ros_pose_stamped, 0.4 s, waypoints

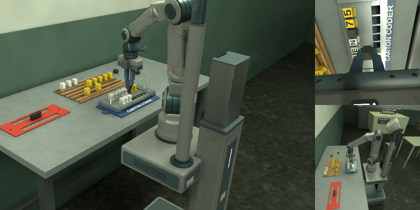R 349 -39 106, 1 0 -100, -100 -1 -1, 19. Base. Camera -621 1141 723, 51 -75 -43, -81 -59 7
pose: {position: {x: 0.3490, y: -0.0391, z: 0.1063}, orientation: {x: -0.710, y: 0.705, z: -0.005, w: 0.004}}
gripper: {position: 0.0187}
base: {forward: 0.0000, left: 0.0000, turn_left: 0.000}

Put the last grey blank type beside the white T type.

pose: {position: {x: 0.3221, y: -0.0299, z: 0.0756}, orientation: {x: -0.710, y: 0.704, z: -0.002, w: 0.003}}
gripper: {position: 0.0089}
base: {forward: 0.0002, left: 0.0000, turn_left: 0.000}
